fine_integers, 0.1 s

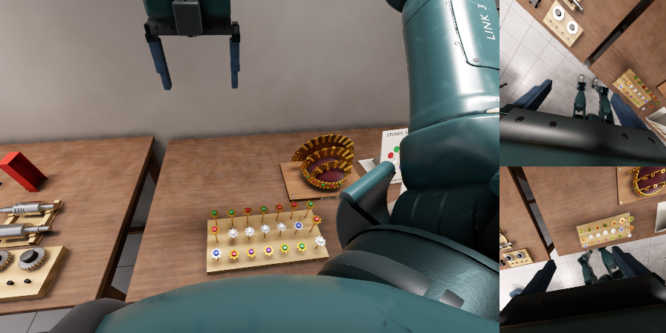R 438 -189 482, 0 2 -100, -51 -86 -2, 105. L 450 201 484, 0 0 -100, 0 -100 0, 110. Base. Head -36 46. Camera 95 -47 638, 57 -41 -72, -58 -81 0
43785,-18857,48213,-30117,8173,142,10495,44992,20142,48426,31412,4,15,11000,0,0,0,-6225,7978

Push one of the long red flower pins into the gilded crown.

43027,-19913,46613,-30117,8180,147,6495,44967,20123,48436,31414,3,16,11000,0,0,0,-6202,7964
